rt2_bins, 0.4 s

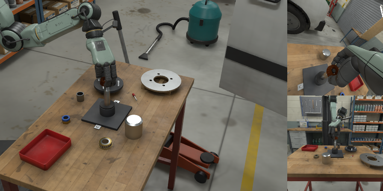R 627 -196 178, 1 0 -100, 35 -94 0, 39, tips 19 22 149, 31 80 150, 8 81 150, -14 51 68. Base. Camera 681 -1312 898, 7 81 -58, 100 -6 4

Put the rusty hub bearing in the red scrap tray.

0 92 92 152 128 128 116 201 128 128 128 128 128 128 128 128 128 128 128 128 128 128 128
